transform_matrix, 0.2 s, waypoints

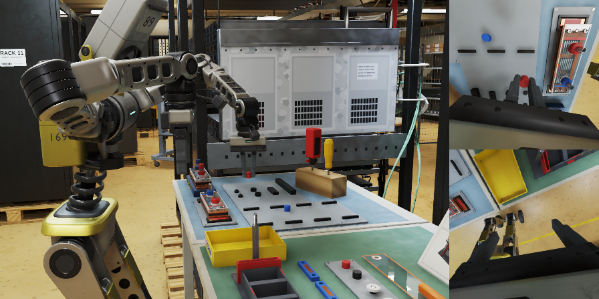R 273 -296 231, 0 0 -100, 0 -100 0, 110. L 448 107 108, 1 0 -100, -100 7 -1, 17. Base. Camera 339 -1243 424, 3 98 -17, 100 -3 -2
right matrix: 1.000 -0.002 0.000 0.273 -0.002 -1.000 0.000 -0.296 0.000 0.000 -1.000 0.231; gripper: 0.110
left matrix: -0.065 -0.998 0.012 0.448 -0.998 0.065 0.000 0.107 0.000 -0.012 -1.000 0.108; gripper: 0.017
base: 0.000 0.000 0.000

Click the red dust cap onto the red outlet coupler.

right matrix: 1.000 -0.002 0.001 0.273 -0.002 -1.000 0.000 -0.297 0.001 0.000 -1.000 0.230
left matrix: 0.039 -0.999 0.001 0.395 -0.999 -0.039 -0.004 0.070 0.004 0.000 -1.000 0.107; gripper: 0.000
